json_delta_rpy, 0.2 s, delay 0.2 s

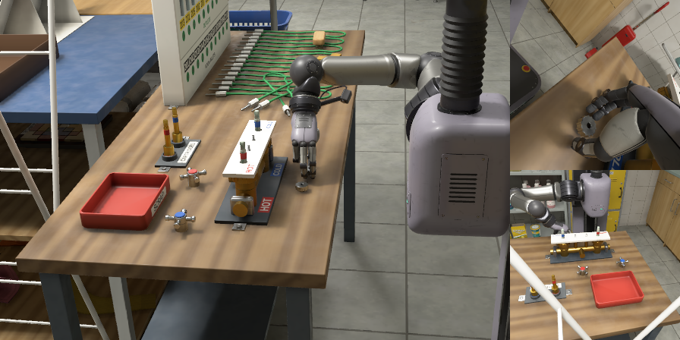R 318 -220 814, 0 1 -100, 0 100 1, 36, tips 12 15 104, 20 63 105, 5 63 105, -8 35 51. Base. Camera 168 1147 1495, 17 -88 -44, -99 -16 -6

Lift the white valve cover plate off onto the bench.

{"arm": {"position": {"x": 0.8, "y": 1.3, "z": 35.2}, "rotation": {"roll": -0.3, "pitch": -0.3, "yaw": -1.0}, "grip": 0.50, "thumb": {"thumb_x": 0.5, "thumb_y": -3.6, "thumb_z": 0.0}, "index": {"index_x": 0.1, "index_y": 4.1, "index_z": 0.0}, "middle": {"middle_x": 0.0, "middle_y": 3.6, "middle_z": 0.0}}}
